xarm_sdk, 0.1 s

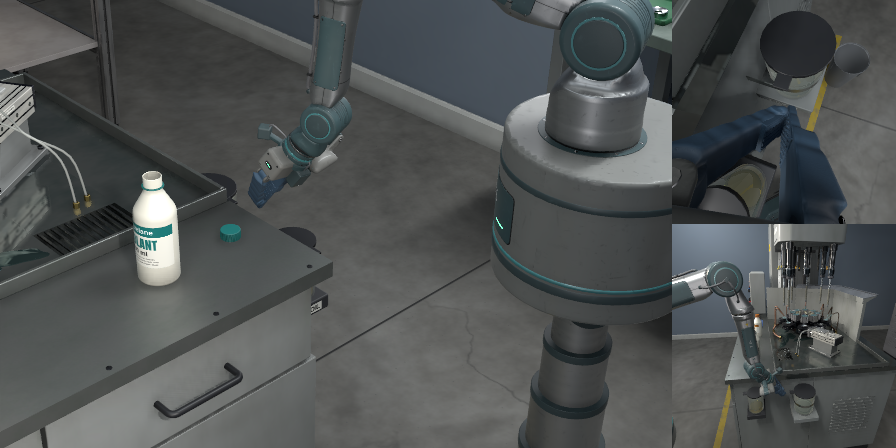R 597 -241 818, 53 -22 -82, -62 -76 -19, 0. Camera 432 1618 1898, 1 -85 -52, -100 -2 2
arm.set_servo_cartesian([596.9, -240.6, 818.4, -166.6, -32.8, -46.6])
arm.set_gripper_position(0)

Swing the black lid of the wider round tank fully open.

arm.set_servo_cartesian([614.2, -247.0, 795.5, -166.5, -32.9, -46.6])
